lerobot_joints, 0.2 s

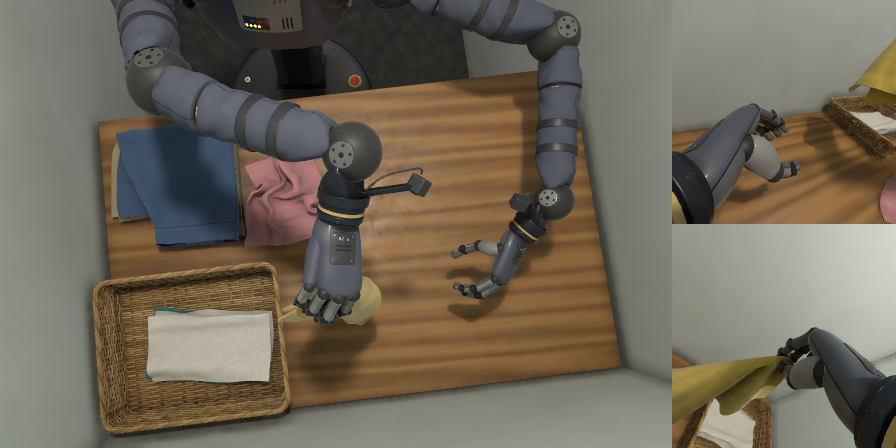R joints 120 -15 -84 49 49 -88 49, 643 121 471, 46 -31 -83, 89 14 44, 0, tips 17 54 119, 26 63 127, 4 62 127, -13 53 121, -27 55 109. L joints 52 75 -53 82 133 -40 -5, 599 385 178, 15 -75 -65, -98 -5 -17, 49, tips 15 -15 124, 21 -78 125, 4 -79 126, -13 -79 122, -28 -81 109. Torso joints 641. Base. Camera 604 134 1169, -10 0 -100, -2 100 0
{"right_j1.pos": 119.5, "right_j2.pos": -15.4, "right_j3.pos": -83.6, "right_j4.pos": 49.1, "right_j5.pos": 49.1, "right_j6.pos": -87.7, "right_j7.pos": 49.0, "right_grip.pos": 0, "right_thumb_x.pos": 16.9, "right_thumb_y.pos": 53.9, "right_thumb_z.pos": 118.5, "right_index_x.pos": 26.0, "right_index_y.pos": 63.0, "right_index_z.pos": 126.5, "right_middle_x.pos": 3.6, "right_middle_y.pos": 62.1, "right_middle_z.pos": 127.0, "right_ring_x.pos": -12.8, "right_ring_y.pos": 53.3, "right_ring_z.pos": 121.4, "right_little_x.pos": -27.1, "right_little_y.pos": 55.3, "right_little_z.pos": 109.0, "left_j1.pos": 51.9, "left_j2.pos": 74.7, "left_j3.pos": -53.1, "left_j4.pos": 82.2, "left_j5.pos": 132.6, "left_j6.pos": -40.2, "left_j7.pos": -5.2, "left_grip.pos": 51, "left_thumb_x.pos": 15.4, "left_thumb_y.pos": -14.7, "left_thumb_z.pos": 124.1, "left_index_x.pos": 21.0, "left_index_y.pos": -78.2, "left_index_z.pos": 125.4, "left_middle_x.pos": 4.2, "left_middle_y.pos": -79.0, "left_middle_z.pos": 125.7, "left_ring_x.pos": -12.7, "left_ring_y.pos": -79.2, "left_ring_z.pos": 121.5, "left_little_x.pos": -27.6, "left_little_y.pos": -81.4, "left_little_z.pos": 109.2, "t1.pos": 640.9, "forward.pos": 0.0, "left.pos": 0.0, "turn_left.pos": 0.0}

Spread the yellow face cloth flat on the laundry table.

{"right_j1.pos": 119.6, "right_j2.pos": -15.4, "right_j3.pos": -83.6, "right_j4.pos": 49.1, "right_j5.pos": 49.1, "right_j6.pos": -87.7, "right_j7.pos": 49.0, "right_grip.pos": 1, "right_thumb_x.pos": 21.1, "right_thumb_y.pos": 79.4, "right_thumb_z.pos": 101.3, "right_index_x.pos": 19.2, "right_index_y.pos": 34.9, "right_index_z.pos": 114.2, "right_middle_x.pos": 4.9, "right_middle_y.pos": 45.1, "right_middle_z.pos": 119.0, "right_ring_x.pos": -12.8, "right_ring_y.pos": 53.2, "right_ring_z.pos": 121.4, "right_little_x.pos": -27.1, "right_little_y.pos": 55.2, "right_little_z.pos": 109.0, "left_j1.pos": 49.0, "left_j2.pos": 70.6, "left_j3.pos": -49.2, "left_j4.pos": 80.5, "left_j5.pos": 139.5, "left_j6.pos": -38.5, "left_j7.pos": -10.6, "left_grip.pos": 46, "left_thumb_x.pos": 15.4, "left_thumb_y.pos": -20.0, "left_thumb_z.pos": 123.6, "left_index_x.pos": 21.1, "left_index_y.pos": -75.1, "left_index_z.pos": 124.9, "left_middle_x.pos": 4.2, "left_middle_y.pos": -76.5, "left_middle_z.pos": 125.2, "left_ring_x.pos": -12.7, "left_ring_y.pos": -77.5, "left_ring_z.pos": 121.5, "left_little_x.pos": -27.6, "left_little_y.pos": -80.2, "left_little_z.pos": 109.2, "t1.pos": 640.9, "forward.pos": 0.0, "left.pos": 0.0, "turn_left.pos": 0.0}
